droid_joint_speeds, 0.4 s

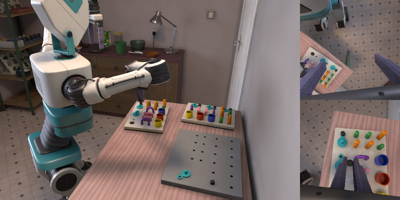R joints 111 34 -109 122 -101 57 51, 444 -39 928, 34 29 -89, 65 -76 0, 16. L joints 160 42 -114 101 143 -107 56, 309 209 1214, 0 0 -100, 0 100 0, 128. Torso joints 320. Camera -212 -1112 1555, 50 74 -45, 83 -56 0

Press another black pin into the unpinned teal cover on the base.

[-0.29, -0.37, -0.11, -0.17, -0.42, -0.09, 0.36, 1.00, 0.00, 0.00, 0.00, 0.01, 0.00, 0.00, 0.00, 0.00, 0.002]
